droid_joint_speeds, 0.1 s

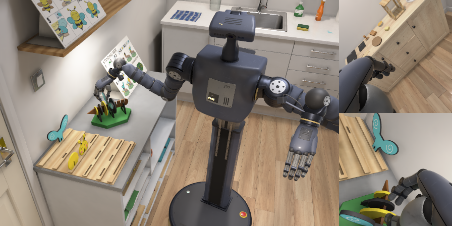R joints -28 20 92 103 52 -85 -29, 83 -689 168, 4 -3 -100, 74 -67 4, 21, tips 14 29 125, 24 65 126, 6 65 125, -10 41 65, -21 39 58. L joints 56 79 -17 125 83 -98 38, 422 359 457, 0 0 -100, -100 0 0, 96, tips 15 12 123, 21 -106 124, 4 -106 125, -13 -107 122, -28 -104 102. Torso joints 790. Base. Camera 1286 347 1223, -71 -36 -60, -46 89 2

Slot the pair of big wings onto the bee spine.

[0.36, 0.31, -0.55, -0.06, -0.75, 0.10, 0.85, 0.77, 0.000, 0.000, 0.000, 0.000, 0.000, 0.000, 0.000, 0.000, 0.000, 0.000, 0.000, 0.000, -0.002, 0.000, 0.011, -0.03, 0.03, 0.01, 0.00, 0.02, 0.03, -0.01, 0.00, 0.000, 0.000, 0.000, 0.000, 0.000, 0.000, 0.000, 0.000, 0.000, 0.000, 0.000, 0.000, 0.000, 0.000, 0.000, 0.000, 0.000, 0.000, 0.00]
